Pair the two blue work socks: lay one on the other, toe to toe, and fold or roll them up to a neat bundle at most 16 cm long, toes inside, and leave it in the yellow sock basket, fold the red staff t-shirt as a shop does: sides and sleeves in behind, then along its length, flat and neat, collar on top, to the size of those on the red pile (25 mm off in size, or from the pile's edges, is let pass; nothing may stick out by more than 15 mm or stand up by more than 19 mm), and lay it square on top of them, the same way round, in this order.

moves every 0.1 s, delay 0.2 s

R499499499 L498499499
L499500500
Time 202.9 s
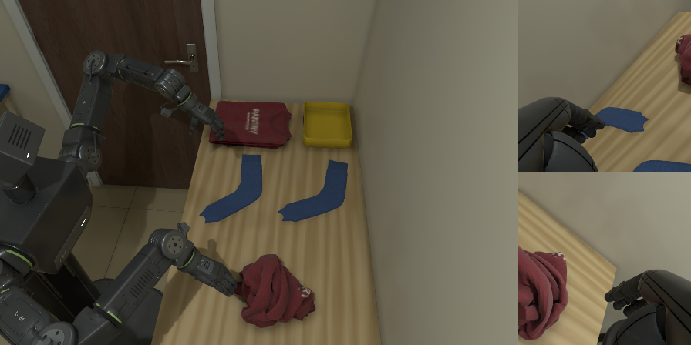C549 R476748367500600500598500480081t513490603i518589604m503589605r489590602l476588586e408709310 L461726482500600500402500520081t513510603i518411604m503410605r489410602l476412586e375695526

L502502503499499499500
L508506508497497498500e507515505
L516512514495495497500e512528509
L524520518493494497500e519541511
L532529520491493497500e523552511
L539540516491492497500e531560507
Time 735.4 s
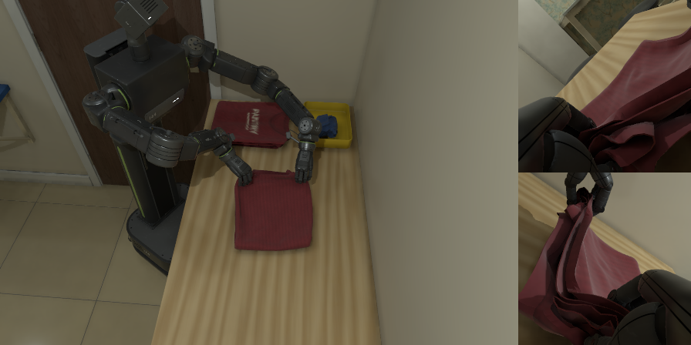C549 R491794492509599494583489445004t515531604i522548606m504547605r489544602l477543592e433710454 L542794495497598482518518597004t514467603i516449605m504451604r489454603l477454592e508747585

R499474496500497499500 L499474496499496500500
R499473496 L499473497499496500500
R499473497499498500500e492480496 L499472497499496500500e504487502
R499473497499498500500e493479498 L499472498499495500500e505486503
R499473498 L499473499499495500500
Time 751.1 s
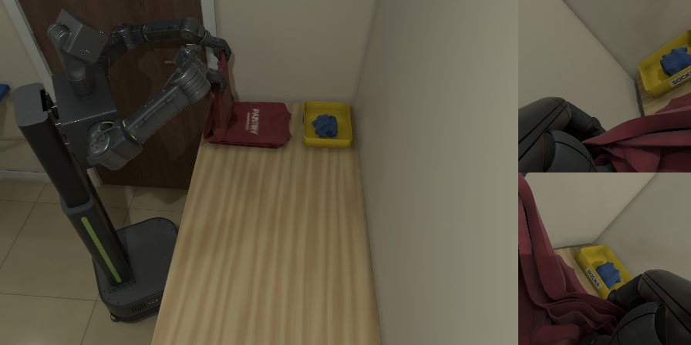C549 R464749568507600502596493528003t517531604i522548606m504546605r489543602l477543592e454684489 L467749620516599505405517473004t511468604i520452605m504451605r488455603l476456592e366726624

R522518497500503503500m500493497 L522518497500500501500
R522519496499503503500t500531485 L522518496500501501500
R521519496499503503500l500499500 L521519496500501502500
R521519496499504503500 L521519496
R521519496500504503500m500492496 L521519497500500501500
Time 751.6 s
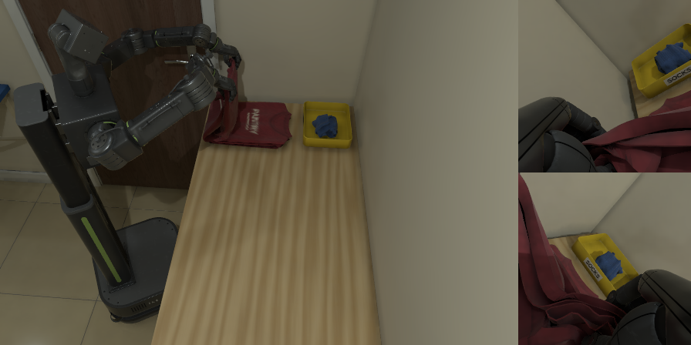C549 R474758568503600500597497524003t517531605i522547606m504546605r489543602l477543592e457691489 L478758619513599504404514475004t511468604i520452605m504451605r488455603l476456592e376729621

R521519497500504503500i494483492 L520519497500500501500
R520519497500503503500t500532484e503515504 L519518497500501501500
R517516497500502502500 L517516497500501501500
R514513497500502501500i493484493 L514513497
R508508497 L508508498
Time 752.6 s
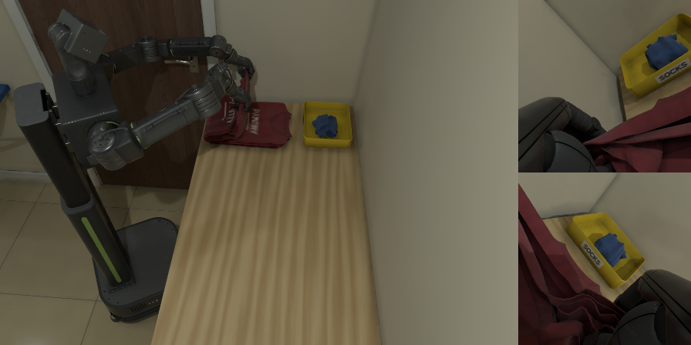C549 R486769567497600499598503517002t516533605i514549606m503545605r490542601l477542592e459699490 L489769618510599503403511476004t511468604i520452605m504451605r488455603l476456592e387733615

hold
R502498499 L502498499
R505497499500501500500 L505496499
R508495499 L508495499
R510494498500501499500 L510494499500500499500
R511493498500501499500 L511493498
R512493498501502498500 L512492499501500498500
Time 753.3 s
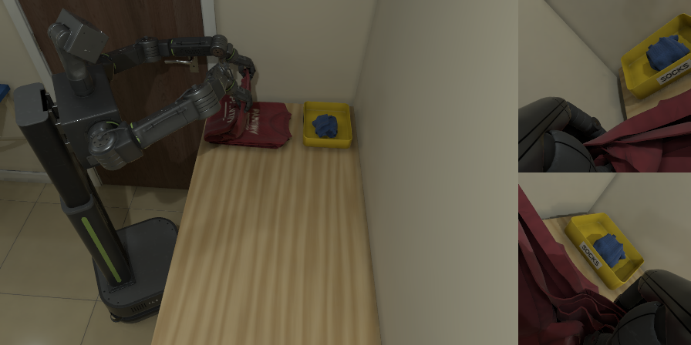C549 R488768567497600499599503517002t516533605i514549606m503545605r490542601l477542592e459699490 L491768618510599503403511476004t511468604i520452605m504451605r488455603l476456592e389732613

R513493499 L512491499
R514493499 L513492499
R513493499500501499500 L512492499
R512493499 L512493499501500498500
R510494498500501499500 L510493499
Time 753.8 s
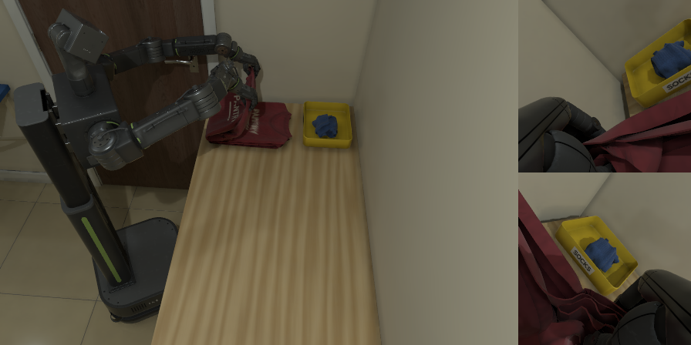C549 R494766567499600500599501515002t516533605i514549606m503545605r490542601l477542592e459700491 L497766618512599503404512477004t511468604i520452605m504451605r488455603l476456592e395731610

R508495498500501499500 L508494499
hold
R502498498
hold
hold
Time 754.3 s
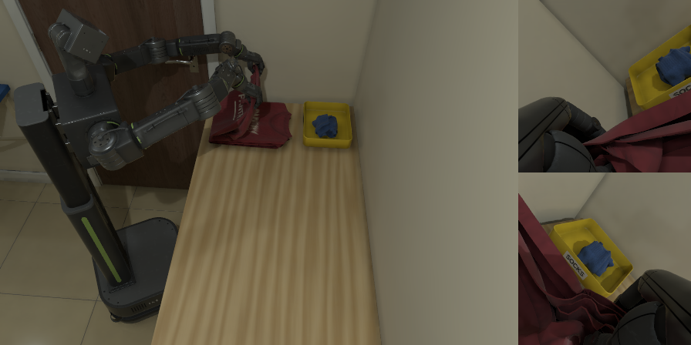C549 R498764567500600500599500514002t516533605i514549606m503545605r490542601l477542592e459700491 L501764619514599504404514477004t511468604i520452605m504451605r488455603l476456592e397730608

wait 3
R494494499500500499500 L494494499500499499500
R489489499500499498500 L489489499
R484483499500498498500 L483483499e487493512
R481480499501498498500 L480480500500499499500
R478478500501498498500e495482498 L477477500500499499500
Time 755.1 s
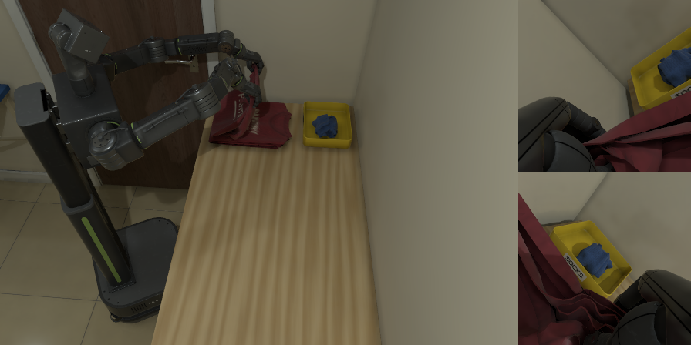C549 R495761568501600500599499515002t516533605i514549606m503545605r490542601l477542592e459698490 L498761619515599504404515476004t511468604i520452605m504451605r488455603l476456592e394729611

R476476500501497498500 L476475500500499499500
R475475500500497498500 L474474500500499499500
R474474500500497498500 L473474500500499498500
R473474500500497498500 L472474500
R473475500500497497500 L472474500501499499500
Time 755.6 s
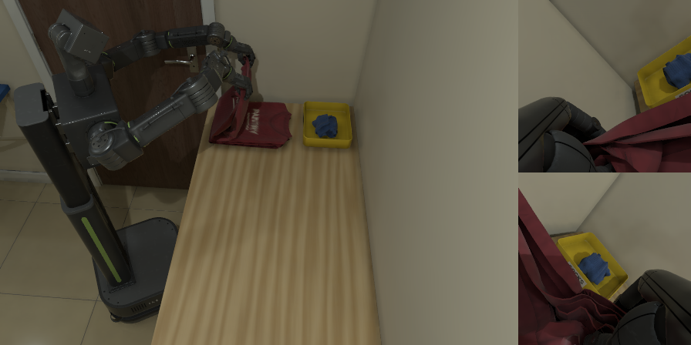C549 R486751568505600501598495519002t516533605i514549606m503545605r490542601l477542592e457689489 L488751619517599505405517475004t511468604i520452605m504451605r488455603l476456592e385726617

R473476500500497497500e489478500 L472476500501499499500
R474478500500496497500e485474502 L472477500
R474479500501496498500e485475501 L472478501500499499500
R473480500501497498500e486480501 L472479501500499498500
R472480500501497498500e485480501 L471479501500499498500
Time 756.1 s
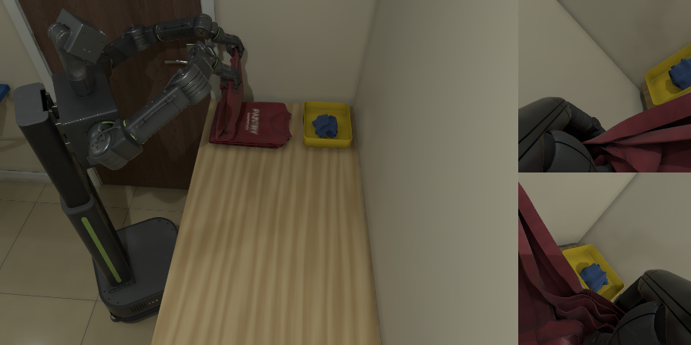C549 R475742569509600502597491524002t516533605i514549606m503545605r490542601l477542592e452679488 L477742620519598506406520474004t511468604i520452605m504451605r488455603l476456592e375723622

R472481500501496497500e485482502 L470480501500499498500
R472481500501496497500e487484501 L469480501500498499500
R472482500501496497500e492490501 L469481501501498499500
R473483500500496497500e494494501 L471482500501499499500
R474485500500497497500e497498502 L473485500501499499500
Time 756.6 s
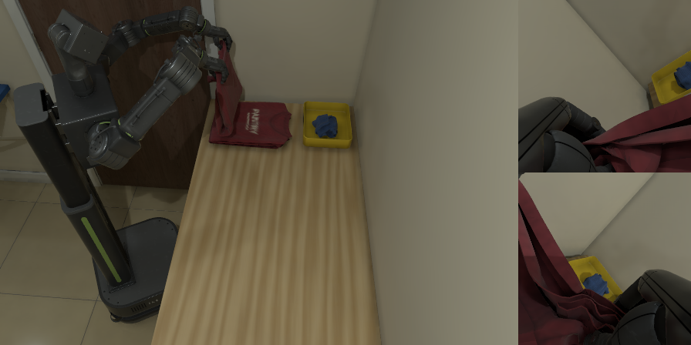C549 R463734570513599505595486529002t516533605i514549606m503545605r490541601l477542592e446671488 L465734621521597507407522472004t511468604i520452605m504451605r488455603l476456592e363721625

R476488500501497498500e498500502 L475488501500499499500
R478491500501497498500e500502503 L477490501500499499500
R481494499e500502503 L480493500500499499500
R484496499500498499500 L482495499500498499500
R486498499500498499500 L484497499500498499500
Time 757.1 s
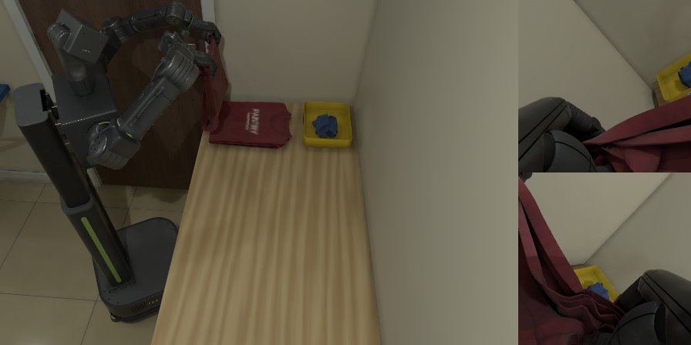C549 R453729570517598506593482533001t516533605i514549606m503545605r490541601l477542592e445671488 L455729622523597508408524470004t511468604i520452605m504451605r488455603l476456592e354719626

R486498499 L485498499
R487498499 L487498500501498499500
R488498499500499500500 L488498500
R490498499 L489498499
R492498499500499499500 L491498499500499500500
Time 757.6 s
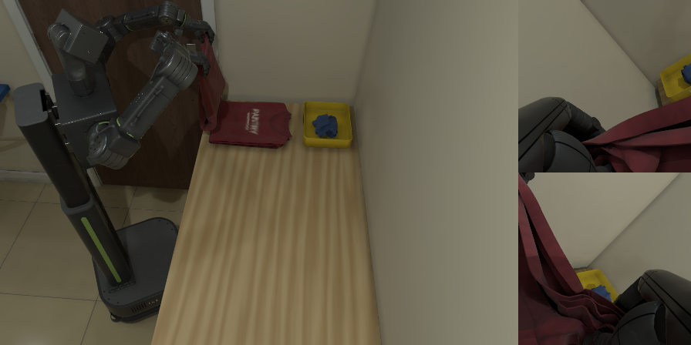C549 R448729571517598506592482535001t516533605i514549606m503545605r490541601l477542592e444670489 L449729622524597509409526468004t511468604i520452605m504451605r488455603l476456592e348718627

L494498499
R497499498
hold
hold
hold
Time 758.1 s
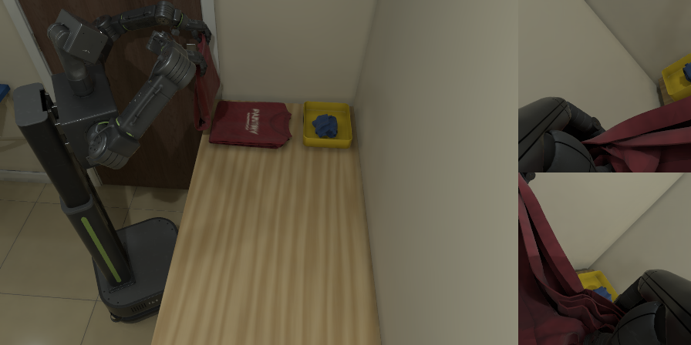C549 R446728571518598507591481536001t517533605i514549606m503545605r490541601l477542592e443670490 L447728622524597509409526467004t511468604i520452605m504451605r488455603l476456592e345718626

hold
hold
hold
hold
hold
